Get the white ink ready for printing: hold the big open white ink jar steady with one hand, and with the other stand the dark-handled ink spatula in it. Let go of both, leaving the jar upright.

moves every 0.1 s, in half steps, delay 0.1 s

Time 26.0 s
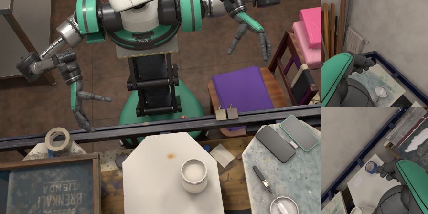C564 R420803391584535459447538424096t515488623i521606624m504606625r487607622l472604602e339836460 L544787432479554418405509530096t515512623i521394624m504394625r487393622l472396602e576822523

hold
Rt500499499i500502499
Rt500492497i500509496m500505498r500503499
Rt498485492i500517490m500513493r500510495l499505497
Rt499480487i500522484m500520486r500516490l499511492
Rt500483486i500517487m500515488r500516488l498518484
Rt500491491i500510490m500510491l499513487
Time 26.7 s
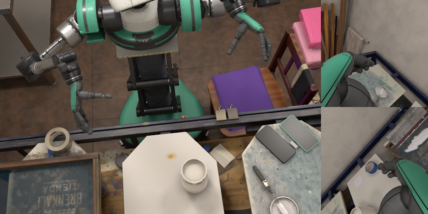C564 R420803391584535459447538424096t514474616i521620617m504619618r487616617l471609599e339836460 L544787432479554418405509530096t515512623i521394624m504394625r487393622l472396602e576822523

Rt501496495m500506495r500507493
Rr500506495l499505495
Ri500500499
Lm500502500
Li498500500m500519499r500511501l500502501
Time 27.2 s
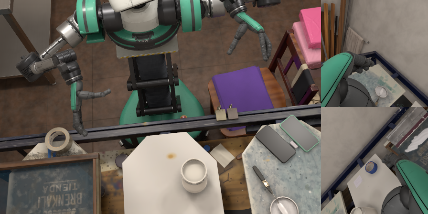C564 R420803391584535459447538424096t515464606i521630607m504630609r487630605l469624584e339836460 L544787432479554418405510530096t515512623i521394624m504394625r487393622l472396602e576822523

Li496500500m500544485r500542494l502524507
Li495500500m502555462r502563467l506554496
Lm502541456r503551448l507561468
Li498500500m502518469l505539455
Ll501512465
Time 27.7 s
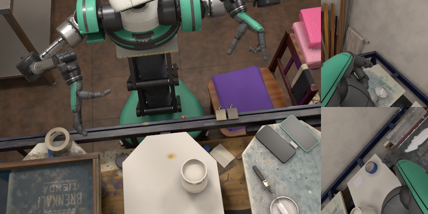C564 R420803391584535459447538424096t515464606i521630607m504630608r487631605l469625583e339836460 L544787432479554418405509530073t515512623i516395624m505452591r489457591l477450598e576822523

Lm500501494l500500486
Rm500499501r500499501 Li500501500m500500495r500499495l500499494
R506506495t500501501i500499501l500499501 L504508489502506496500t500497501i500503501l501499496
R515518490498498501500 L508520472505514488500t500493502i500507502m500500497r500500496
R526532481496496501500 L510532460510524478500i500505502
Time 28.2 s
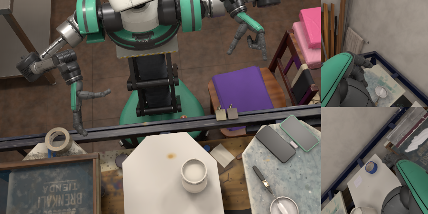C564 R420803391584535459447538424096t515464606i521630607m504630609r487630605l469625583e340836460 L544787432479554418405510531071t515512623i516396624m506457575r490460568l478462562e576823522

R533542477496492501500 L512538456512532471500t500497501i500502501m501500500
R536552474493490504500l500501500 L512542458513538466500t500501500i500498500m500500501
R540560473490486503500 L510546462513540463500
R543564474490486503500 L508550464512540461500t500498500i500501500r500499500
R542566475490486503500 L509556461509542461500t500493502i500506502m500500498r500499498l500499498
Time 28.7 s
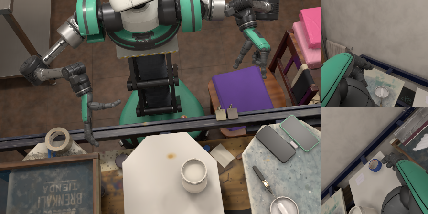C564 R429815385586535464452532418096t515465607i521629608m504629609r487630606l469625584e341841459 L547798422473568432424528559064t515507625i516400626m506457574r490460566l479461560e576836515

R542566475488486505500 L509564458509542461500t500498501i499500500m500499500r500499500l500499500
R542568475490486503500 L509570455507540459500t500493502i500505501m500500499r500500499l500500499
R543568476490488503500 L509574455506540458500t500503499i500495499m500500501r500500501l500501501
R543568479489488502500 L509580455505542459500t500492501i500506501m500500499r500500499l500500499e490536501
R543570479490488503500 L511584454503540461500t500505499i500496499m500500501r500500501l500500501
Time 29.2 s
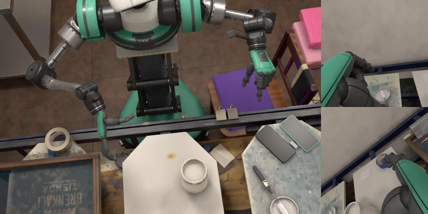C564 R440832379589535471462523410096t515465607i521629608m504629609r487630606l469624584e345850458 L549816412477582448463543583056t515501626i515405627m506456573r490460565l479461559e573850511

R541570478491488502500 L509588453502540459500t500499500i500502500
R541570478490488503500 L509592453500540457500t500489501i500512501m500500498r500500499l500500499
R541568481490486503500 L509596453499540456500t500501499i500500499m500500501r500500501l500500501
R543568482490486503500 L509598453499538456500t500503498i500497498m500500501
R541568481490488503500 L509596453499538456500t500507499i500493499l500500501
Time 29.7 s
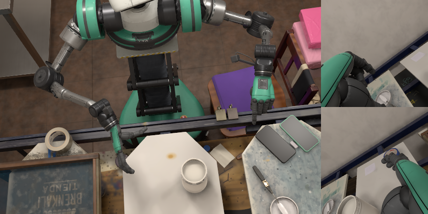C564 R451850373591536479473513405096t515465607i521629608m504629609r487630606l469624584e351858457 L552839400491589455512546588046t515495627i515412627m506456573r490460565l478461559e571856511

R544570481490488503500 L511594454496536456500t500491501i500510501m500500498r500500498l500500498
R544568481490486503500 L510594457496536456500t500499500i500501500m501500500r499500500l501500500
R543566482490486503500 L510592460498536454500t500501499i500500499m500500501
R539562485490488503500 L510588460498536454500t500504498m500500501r500500501
R538558486494492502500 L507582462496536456500t500500499i500499499
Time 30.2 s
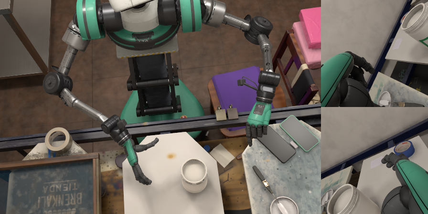C564 R463868368592537487485503401096t515465607i521629608m504629609r487630606l469624584e359864454 L555864388511588453556533576051t515498625i515409626m507456574r490460566l479461559e569859506

R536552487497496503500 L508576467496536456500t500496500i500505500l500500499
R533546490 L508564472496532459500t500487501i500515501m500500497r500500497l500500498
R530540492 L508556475496528461500t500496500i500504500m500501500r499500500l500500499
R528532492 L507548478497522469500t500493500i500505500m500500499r500500499l500500499
R525524495 L507544478499518477500t500505499i500493499m500500502r500500502l500500501
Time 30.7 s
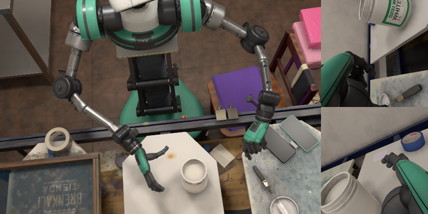C564 R472881365592538489489500401096t515465607i521629608m504629609r487630606l469624584e368868452 L557882379527579445584509554039t515491625i515418626m506457573r490460565l479461558e565864498

R517516496 L507530484498510486500
Lr500500501
hold
L498498501500500500500
R500498503
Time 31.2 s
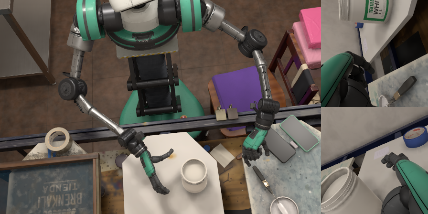C564 R475885364592539489488500401096t515465607i521629608m504629609r487630606l469624584e372870452 L559889376531575441589500547047t515496624i515411625m506457574r490460566l478461559e563865495

hold
R504502499t500503503i500497503m500496503r500496503l501498502 L502502499t500498500i500502500
R519506497t500504504i500495504m500495504r500495504l501497504 L505510490t500493500i500507500m500500499r500500499
R537514494t500504504i500495504m500495504r500495504l502495506 L507522481t500496500i500504500m500500499r499500500
R553522494500500497500t500503503i500495504m500495504r500495504l501498503 L511534472500502500500t500497500i500503500r499500500
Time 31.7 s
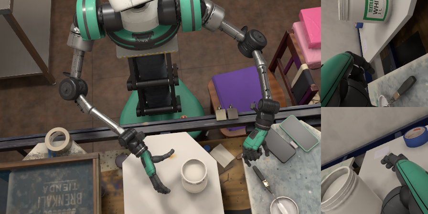C564 R477885364592539489488500401096t515467609i521626610m504626612r487627608l470623586e373870452 L559890375531575442589500547044t515494624i515414625m506457574r490460566l478461559e563865494

R560526493t500506505i500496504m500495504r500495504l501496504 L512542471t500492500i500508500m500500499r500500499l500500499
R556524494t500507505i500496504m500495504r500495504l501495505 L511548472t500495500i500504500m500500501r501500500l501500500
R547518494t500505503i500495504m500495504r500495504l501495505 L507546478i500505500m500500501
R536514496t500507503i500493504m500495503r500495503l500495504 L504540486t500497500i500502500
R527510498t500507504i500492504m500495503r500495503l500495504 L503532492i500505500
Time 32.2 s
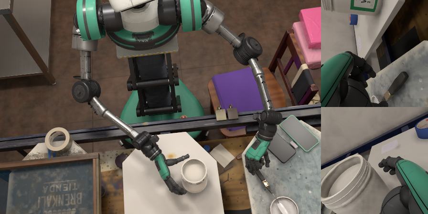C564 R490891362592537489489500401096t515475616i521619616m504619618r487619614l472615594e387873450 L561900368530575441589500546032t515486624i515421625m506457574r490460566l479461559e557868487

R514504501t500506504i500494504m500495503r500495503l500496503 L502528496t500496500
Rt500499500m500496503r500496503 L500522497t500496500i500504500
Rt500501500 Lt500496500
Rt500501500 L500502500i500503500
Rt500501501i500498501 Lt500492499i501508499m500500498r500500498l500500499
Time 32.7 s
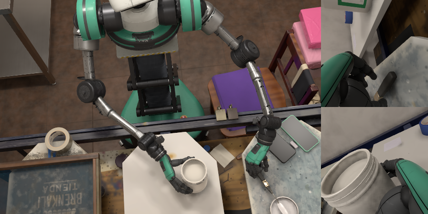C564 R494892362592537489488500401096t515480619i521611622m504612623r488612619l472610598e391873450 L562907367530575441589500546024t516481624i515427625m506457574r490460566l479461559e555870485

Rt500506503i500492503m500494502r500494503l500494504 Lt500499500i500502500m500500499r499500500l500500501
Rt500510505i500487504m500488503r500488503l500491506 Li499498500m500500501r500500501l500500501
Rt500512504i500498501m500488502r500488502l500491506 Lm500500501r500500501l500500501
Rt500511502i500502499m500493501r500489500l500492504
Rt500501500i500502499m500499500r500499500l500498501 Li500499500
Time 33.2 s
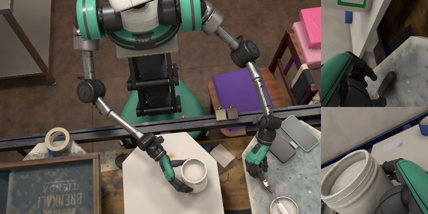C564 R494892362592537489488500401096t515488623i521605624m504603625r488601622l472602604e391873450 L562907367530575441589500546021t515479624i515428625m506457574r490460566l479461560e555870486

Rt501508503i500496501m500498501
Rt501516505i500494502m500495501
Rt501518505i500493502m500494501r500497501 L500500500
hold
Rm500493501
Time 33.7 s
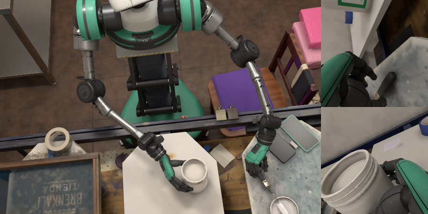C564 R494892362592537489488500401096t515489623i521605624m504604625r487602622l472600605e391873451 L562907367530575441589500546022t515479624i515427625m506457574r490460566l479461560e555870486

Rt500514503
hold
hold
L500502500
L500506500
L500508500
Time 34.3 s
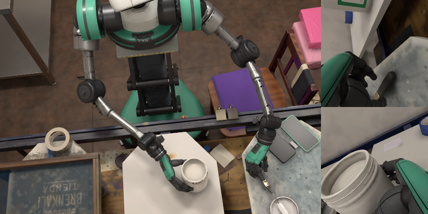C564 R494892362592537489488500401096t515491624i521604624m504603626r487601622l472600605e391873450 L562907367530575441589500546022t515479624i515427625m506457574r490460566l479461560e555870486

L500508500
L500508500
L499508498
L499508498
L500508500
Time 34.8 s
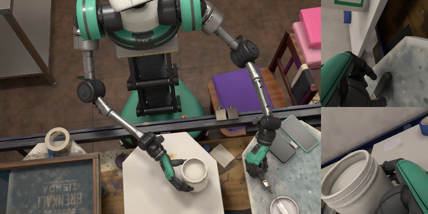C564 R494892362592537489488500401096t515491624i521604624m504603626r487601622l472600605e391873450 L562909367530575441589500546022t515479624i515427625m506457574r490460566l479461560e554871486

L500508500
L500508500
L500508500
L500510500
L500510500
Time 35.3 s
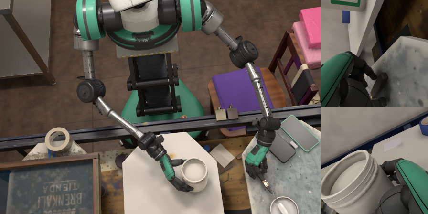C564 R494892362592537489489500401096t515491624i521604624m504602626r487601622l472600605e391873450 L562911367530575441589500546022t515479624i515427625m506457574r490460566l479461560e554871485

R500500500 L500500500
hold
Rt502513503i499496501
hold
hold
hold
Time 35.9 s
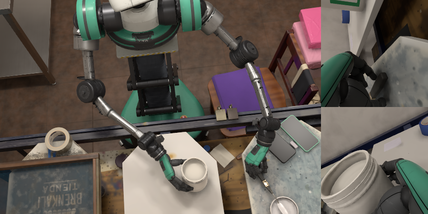C564 R494892363592537489489499401096t515491624i520604624m504602626r487601622l472600605e391873451 L562911367530575441589500546022t515479624i515427625m506457574r490460566l479461560e554872486

R500500497 L499500498t501498500i500502500
Lt501496500i501503500
L500498500t501490499i501509499m500500497r500500497l500500498
Lt501489498i501510498l501500497
Lm500500497r500500497
Lt500505501i499495501m500500502r500500502l500500502
Lt499506502i499494502m500500503
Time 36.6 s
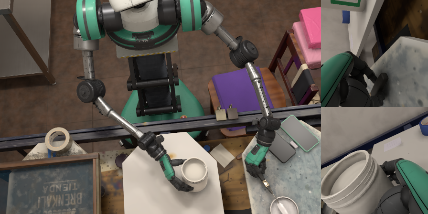C564 R494892362592537489489499401096t515490624i520604624m504602626r487600622l472600605e391873451 L562911367530575441589500546007t516469623i516437624m506457571r490460563l479461557e554871486

Lt500497500i500504500m500500502r500500501l500500501
Lt501484496i502516496m500500497r500500497l500500497
Lt500498500i500501500m500500501r500500501l501500500
Li499497501l500500501
Lt500494499i500506499m500500501r500499501l500500501
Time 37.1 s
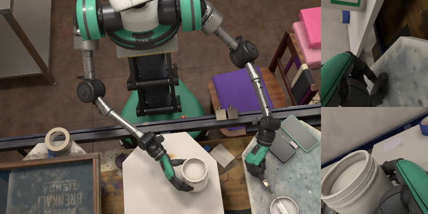C564 R494892362592537489489499401096t515490624i520604624m504602626r487600622l472600605e391873451 L562911367530575441589500546005t516468623i516438624m507457572r490460564l479461558e554871486

Lt501484495i502516495m500500497r500500497l500500498
Lt502479492i503520492
Lt502480493i503518493m500500497r500500497l501499497
Li503519493m500500497r500500497
L499500498m500500497l501499498
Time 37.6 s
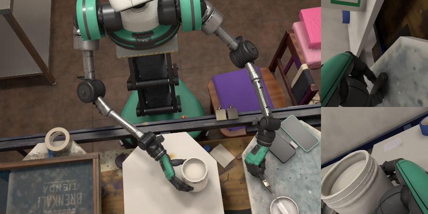C564 R494892362592537489489499401096t515490624i520604624m504602626r487600622l472600605e391873451 L562911367530575441589500546003t515466623i516439624m507457571r490460563l479461557e554871486

Lm500500497r500500497l500500498
Lm500500497l500500498
Lm500500497r500499497l500500498
hold
L499490498m500499497l500499498
L497474500r499499499
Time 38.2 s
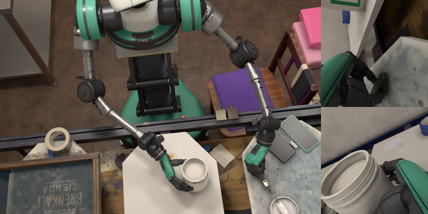C564 R494892362592537489489499401096t515490624i520604624m504602626r487600622l472600605e391873451 L562911367530575441589500546003t515466623i516439625m507457565r491459558l479460553e554871485

L490450498500500506500
L479426494500496513500
L468408490503490521500r500499499l500499499
L458400488503486531500
L451398486505482540500
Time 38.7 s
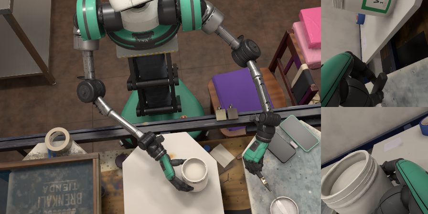C564 R494892362592537489489499401096t515490624i520604624m504602626r487600622l472600605e391873451 L556894366525579443586509550004t515466623i516439625m507456563r490458556l478458551e556868485

L447396485506480544500
L444396484506480544500
L444398487509480545500
L443400488509480545500
L443402488509480545500
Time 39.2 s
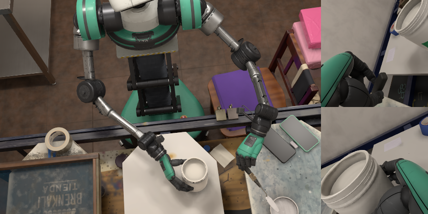C564 R494892362592537489489499401096t515490624i520604624m504602626r487600622l472600605e391873451 L543871363504587451570533564004t515466623i516439625m507456563r490458556l478458551e555864479

L444404490512478545500
L445406491512478545500
L448410492514478544500
L451416495514478544500
L453420498515478542500
